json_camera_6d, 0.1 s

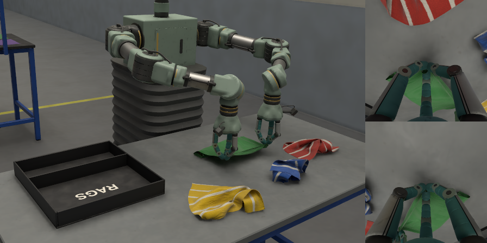R 145 115 1469, -4 94 34, -59 -30 75, 1, tips 0 -9 147, 6 4 147, -7 4 148. L 317 72 1609, -4 94 34, 59 29 -75, 0, tips 0 8 144, 6 1 146, -8 -4 147. Base. Camera 655, 4 -94 -34
{"right": {"position": [0.145, 0.115, 1.469], "rotation": [-0.804, 0.170, -0.570, -0.593, -0.295, 0.749], "gripper": 0.001, "thumb": [0.000, -0.009, 0.147], "index": [0.006, 0.004, 0.147], "middle": [-0.007, 0.004, 0.148]}, "left": {"position": [0.317, 0.072, 1.609], "rotation": [0.805, -0.170, 0.568, 0.592, 0.293, -0.751], "gripper": 0.000, "thumb": [0.000, 0.008, 0.144], "index": [0.006, 0.001, 0.146], "middle": [-0.008, -0.004, 0.147]}, "base": [0.000, 0.000, 0.000]}

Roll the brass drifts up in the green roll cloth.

{"right": {"position": [0.150, 0.120, 1.463], "rotation": [-0.805, 0.169, -0.569, -0.592, -0.295, 0.750], "gripper": 0.034, "thumb": [0.000, 0.017, 0.129], "index": [-0.025, -0.014, 0.119], "middle": [0.025, -0.015, 0.119]}, "left": {"position": [0.321, 0.076, 1.606], "rotation": [0.805, -0.175, 0.568, 0.593, 0.293, -0.750], "gripper": 0.030, "thumb": [0.000, -0.011, 0.131], "index": [-0.025, 0.015, 0.119], "middle": [0.024, 0.014, 0.119]}, "base": [0.000, 0.000, 0.000]}
